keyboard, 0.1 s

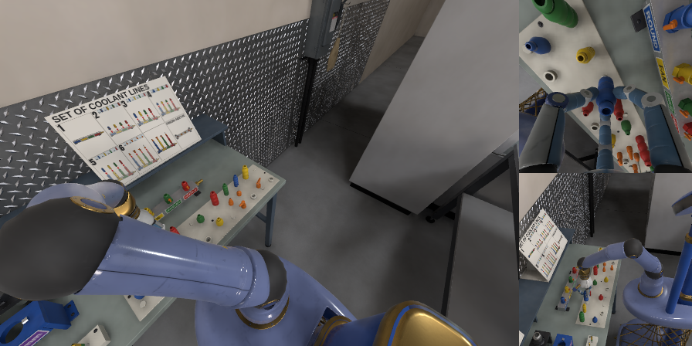R -372 634 276, 0 100 -1, 14 1 99, 25, tips 0 -19 145, 18 11 146, -18 10 146. Base. Camera 729, 0 74 68, 100 0 0

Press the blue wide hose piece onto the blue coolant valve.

> a18 r14 w7 q4 x15 thumb 0 2 -1 index -2 -1 -2 middle 2 -1 -2
